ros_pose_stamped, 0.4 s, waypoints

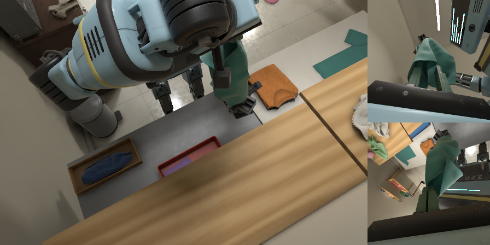R 363 -10 692, -25 58 -78, -31 -81 -50, 2. L 363 31 446, 0 -32 95, -92 -37 -13, 30. Base. Camera 610 -234 1045, -35 13 -93, 47 88 -6
right_pose: {position: {x: 0.3626, y: -0.0101, z: 0.6917}, orientation: {x: -0.936, y: 0.112, z: 0.170, w: 0.287}}
right_gripper: {position: 0.0020}
left_pose: {position: {x: 0.3627, y: 0.0313, z: 0.4461}, orientation: {x: 0.087, y: -0.136, z: 0.825, w: 0.542}}
left_gripper: {position: 0.0299}
base: {forward: 0.0000, left: 0.0000, turn_left: 0.000}

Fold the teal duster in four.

right_pose: {position: {x: 0.3623, y: -0.0103, z: 0.6919}, orientation: {x: -0.936, y: 0.112, z: 0.170, w: 0.287}}
right_gripper: {position: 0.0030}
left_pose: {position: {x: 0.3621, y: 0.0312, z: 0.4466}, orientation: {x: 0.087, y: -0.136, z: 0.824, w: 0.542}}
left_gripper: {position: 0.0239}
base: {forward: 0.0001, left: 0.0000, turn_left: 0.000}
